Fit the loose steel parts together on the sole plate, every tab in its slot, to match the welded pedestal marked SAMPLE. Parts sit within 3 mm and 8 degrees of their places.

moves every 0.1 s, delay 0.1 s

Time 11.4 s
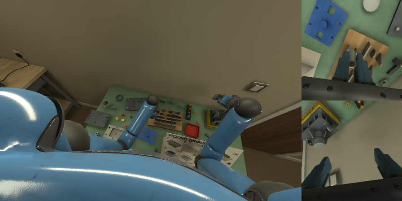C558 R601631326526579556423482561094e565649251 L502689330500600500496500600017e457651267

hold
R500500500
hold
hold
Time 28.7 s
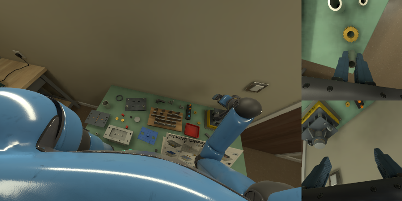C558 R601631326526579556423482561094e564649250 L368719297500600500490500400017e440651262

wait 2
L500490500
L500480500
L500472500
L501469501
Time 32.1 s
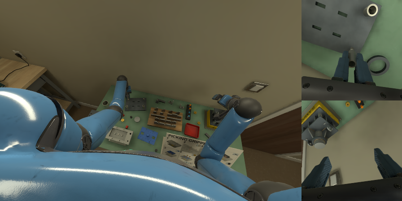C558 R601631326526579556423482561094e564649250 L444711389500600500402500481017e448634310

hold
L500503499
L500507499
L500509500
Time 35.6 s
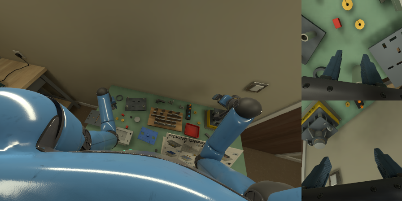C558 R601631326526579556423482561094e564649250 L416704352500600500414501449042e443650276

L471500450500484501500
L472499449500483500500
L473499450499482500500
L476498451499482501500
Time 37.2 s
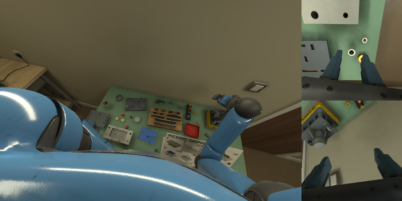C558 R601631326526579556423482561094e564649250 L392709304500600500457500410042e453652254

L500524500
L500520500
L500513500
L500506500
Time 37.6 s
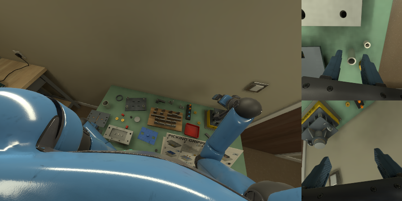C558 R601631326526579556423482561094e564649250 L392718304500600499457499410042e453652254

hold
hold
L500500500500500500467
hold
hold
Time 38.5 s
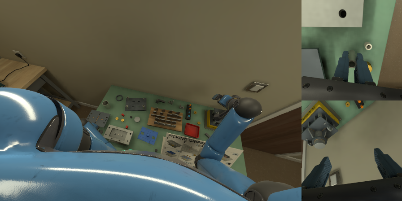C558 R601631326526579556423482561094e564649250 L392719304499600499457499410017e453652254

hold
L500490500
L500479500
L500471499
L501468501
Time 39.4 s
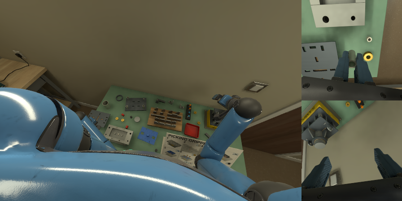C558 R601631326526579556423482561094e564649250 L395702310500600499450499413017e452652255

L527492545500516499500
L529495547500516499500
L531497547500515499500
L533497546501514499500
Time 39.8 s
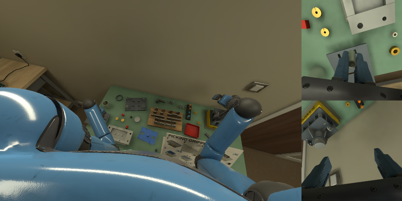C558 R601631326526579556423482561094e564649250 L409699332500600498429498429017e446652264

L535498544501513499500
L536499543501513500500
L538499543501512500500
L539499542501511499500
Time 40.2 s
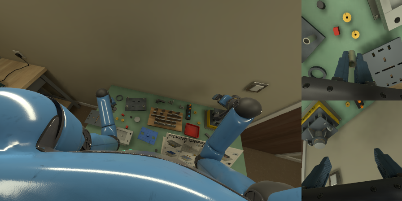C558 R601631326526579556423482561094e564649250 L423698349499600498418499443017e445651272

L541499540501511499500
L543499539501511500500
L545498536501510500500
L546498535501510499500
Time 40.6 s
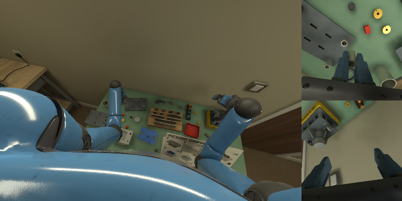C558 R601631326526579556423482561094e564649250 L444698368499600499409499458017e448646289

L548499533501510499500
L549499531501509499500
L550500528501509500500
L550502525501508500500
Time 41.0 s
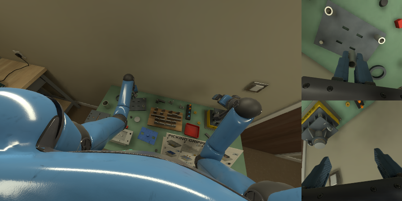C558 R601631326526579556423482561094e564649250 L463698381500600500405500470017e453641300

L545507521501507499500
L537513516500506499500
L522521509
L508526504501501499500
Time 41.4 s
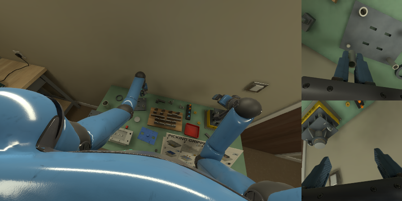C558 R600631326526579556423482561094e564649250 L481704389499600499402499480017e463631313

L501524501
L499517500
L499509499500500500500
hold
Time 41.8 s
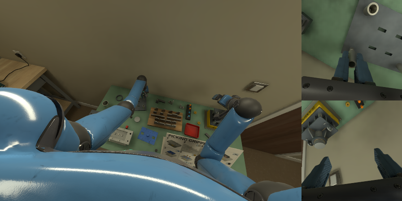C558 R601631326526579556423482561094e565649250 L482712389500600500402500480017e464630315

hold
L500505499
L500510499
L500512500
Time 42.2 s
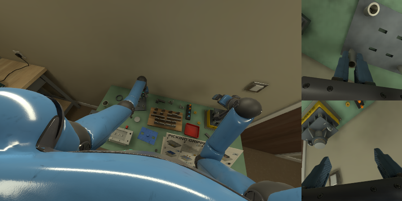C558 R600631326526579556423482561094e564649250 L482713389500600500402500480017e464629315

L500511500
L500506500
hold
hold
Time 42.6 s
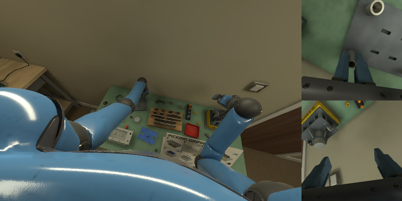C558 R601631326526579556423482561094e564649250 L482717390500600500402500480017e464627318

hold
L500501500500500500511
hold
hold
hold
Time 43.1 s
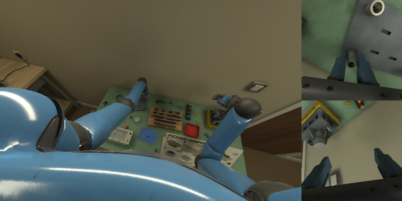C558 R601631326526579556423482561094e564649250 L482717389500600500402500480028e464627318

hold
hold
L500491499
L500482499500501500493
L502479497500502500500
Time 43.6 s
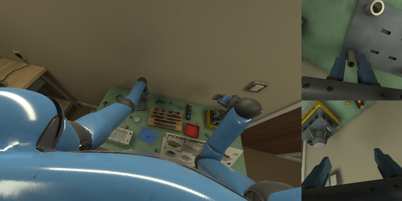C558 R601631326526579556423482561094e564649250 L482716389500600500402500480028e464628316

L505480493499505500500
L513484486498513500500
L520488480498521501500
L525490474498527501500
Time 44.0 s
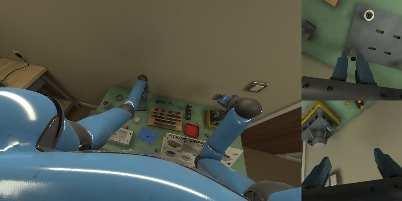C558 R601631326526579556423482561094e564649250 L485707386500600499400500491021e464633311

L528489471498530500500
L528489471499531500500
L528490471499532500500
L528492470499532499500
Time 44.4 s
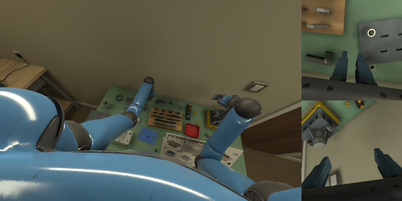C558 R601631326526579556423482561094e564649250 L496702374499600498406499534021e467638301

L527493470499531499500
L526493470499531499500
L526494470499532499500
L526495469500532499500
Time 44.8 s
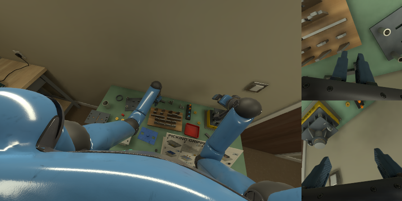C558 R601631326526579556423482561094e564649250 L510698359498600498438501578021e471643291

L526496468500531499500
L525498466500530499500
L524500466500530499500
L521501467500528499500
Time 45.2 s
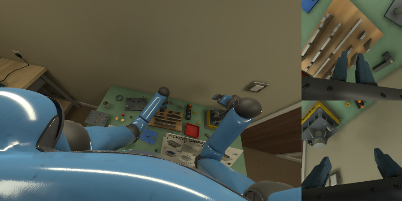C558 R601631326526579556423482561094e564649250 L521697345499600499481501598021e472645283

L518501469500525499500
L514502475501519499500
L510503481500514500500
L506505489500508500500
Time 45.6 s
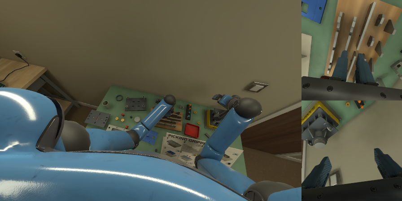C558 R601631326526579556423482561094e564649250 L528698333499600500513500599021e471647278

L502508496500503499500
L500506499
hold
hold
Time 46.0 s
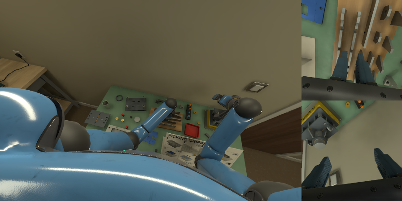C558 R601631326526579556423482561094e564649250 L529700330500600500521500598021e471647276

L499508499
L499517499
L499524499
L500526500
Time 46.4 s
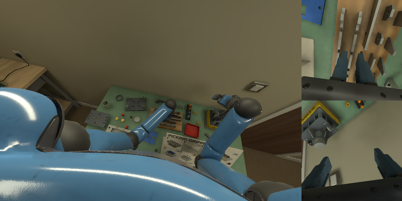C558 R601631326526579556423482561094e564649250 L529705330500600500520500598021e471648276

L500521500
L500514500
L500507500
L500502500
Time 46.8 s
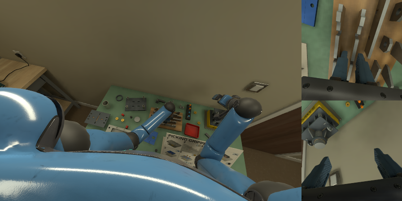C558 R601631326526579556423482561094e564649250 L529714330500600500520500598021e471647276

hold
L499500499500500500479
hold
hold
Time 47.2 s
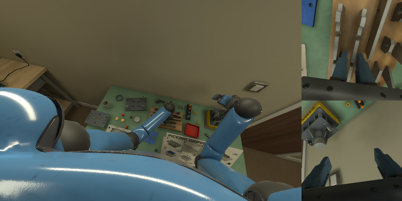C558 R601631326526579556423482561094e564649250 L529714330500600500520500598021e471647276

hold
hold
hold
hold
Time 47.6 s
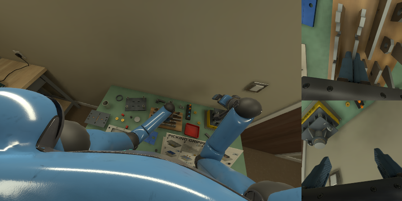C558 R601631326526579556423482561094e564649250 L529714330500600500520500598006e471647276

L500500500
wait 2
L500490500
L500478500
L501467500
L500462501
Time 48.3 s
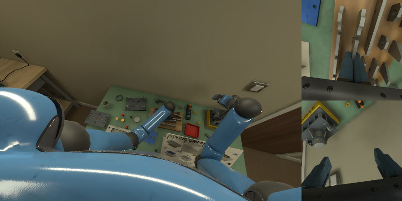C558 R601631326526579556423482561094e564649250 L529706330500600500520500598006e470648275

L493466507
L485474515501498500500
L474482527501496499500
L464487537501496499500
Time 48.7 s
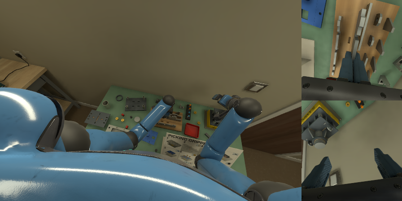C558 R600631326526579556423482561094e564649250 L524695335500600501519499598006e470647277

L458491543501495499500
L456494543501495500500
L455497542501495501500
L455499541501495501500
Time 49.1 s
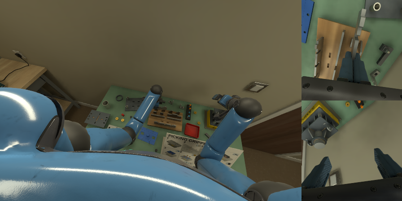C558 R601631326526579556423482561094e564649250 L504692356501600502510498599006e465646285

L453502539501495501500
L452504537500495501500
L450506535500495501500
L450507533500496501500
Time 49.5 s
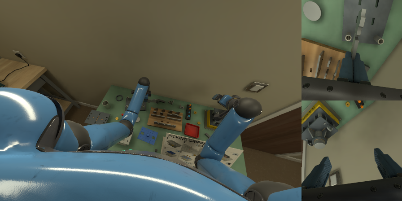C558 R601631326526579556423482561094e564649250 L482695372500600501503499600006e460643295

L454508528500497501500
L460509522499497501500
L471511514
L483513508500499500500
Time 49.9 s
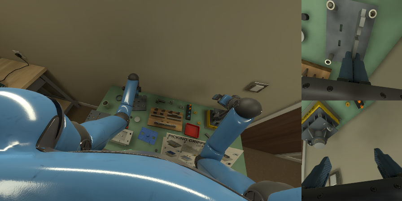C558 R601631326526579556423482561094e565649250 L466699381500600500499500600006e457640301

L493521503
L498528500
L500526499
L501517500
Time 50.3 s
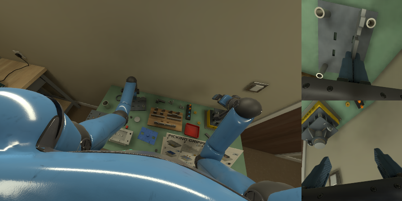C558 R601631326526579556423482561094e564649250 L463710383500600499498501600006e455638304

L501508500
hold
hold
hold
hold
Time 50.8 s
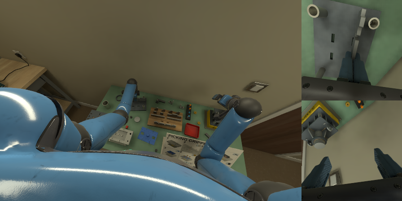C558 R601631326526579556423482561094e564649250 L463713383500600500498500600006e455638305

L500498500
hold
L500497500
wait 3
L500502499
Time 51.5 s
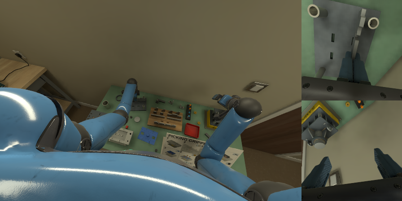C558 R601631326526579556423482561094e564649250 L463713383500600500498500600006e455638305

L500505498
L500504499
L500502499
L500500500
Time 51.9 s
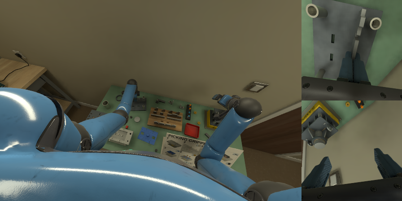C558 R601631326526579556423482561094e564649250 L463715383500600500498500600006e455638305

L500499500
L500499501
L500499502
L500499501
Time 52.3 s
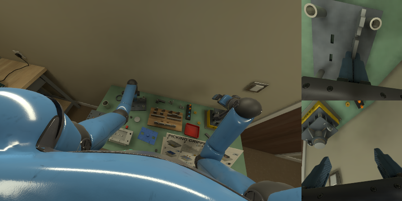C558 R601631326526579556423482561094e564649250 L463715383500600500498500600006e455637306

L500500500501500500500
L500503499
L500505499
L500503499
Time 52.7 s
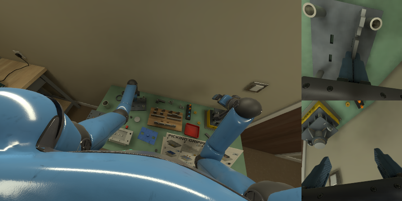C558 R601631326526579556423482561094e564649250 L463716383500600500498500600006e455637306

hold
hold
L500501499500500500512
hold
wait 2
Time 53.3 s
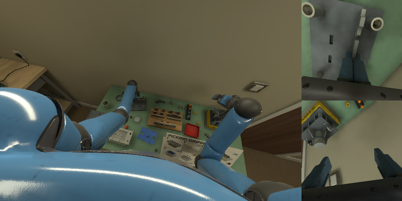C558 R601631326526579556423482561094e564649250 L463717383500600500498500600009e455637306

hold
hold
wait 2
L500490500
L500480500500500500503
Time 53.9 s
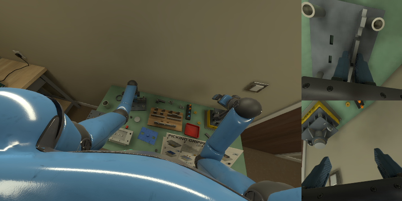C558 R601631326526579556423482561094e564649250 L463717383500600500498500600018e455637306

L500476499
L502475498
L510481491499500500500
L520488482498501500500
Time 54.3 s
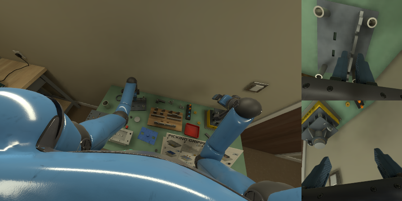C558 R601631326526579556423482561094e564649250 L463708383500600501498499600021e455639303

L531491472498502501500
L539491465497502501500
L542492460497503501500
L543493459497503501500
